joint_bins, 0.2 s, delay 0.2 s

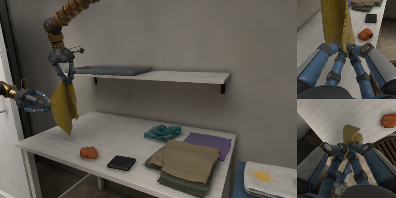R joints 16 105 -111 113 79 -61 -85, 608 83 387, 25 10 -96, -96 -9 -26, 2, tips 0 -10 179, 12 3 180, 2 11 183, -13 -5 181. L joints 25 -9 2 115 68 -98 51, 530 184 236, 39 -82 -41, -61 -56 56, 1, tips 0 12 180, 14 -2 180, 1 -9 183, -12 3 181. Torso joints 544. Base. Camera -153 -836 545, 85 46 -25, 47 -88 -3

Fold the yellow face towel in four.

129 126 127 130 124 127 140 0 128 128 128 128 128 128 128 128 128 128 128 128 127 127 129 136 119 128 121 0 128 128 129 128 128 128 128 128 128 128 128 128 128 128 128 128
